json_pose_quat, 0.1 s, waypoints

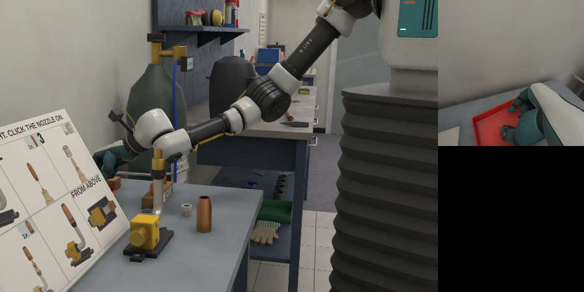R 481 -629 877, 56 -9 -83, -15 -99 0, 16, tips 15 25 124, 15 69 126, 6 43 74, -10 41 66, -21 39 59. Base. Camera 1182 364 1256, -75 -62 -23, -64 77 2
{"arm": {"position": [0.481, -0.629, 0.877], "rotation": [0.024, 0.953, -0.072, 0.295], "gripper": 0.016, "thumb": [0.015, 0.025, 0.124], "index": [0.015, 0.069, 0.126], "middle": [0.006, 0.043, 0.074], "ring": [-0.010, 0.041, 0.066], "little": [-0.021, 0.039, 0.059]}, "base": [0.000, 0.000, 0.000]}

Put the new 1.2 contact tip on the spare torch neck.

{"arm": {"position": [0.475, -0.625, 0.895], "rotation": [0.020, 0.952, -0.068, 0.297], "middle": [0.006, 0.044, 0.073], "ring": [-0.010, 0.040, 0.065], "little": [-0.021, 0.039, 0.058]}, "base": [0.000, 0.000, 0.001]}
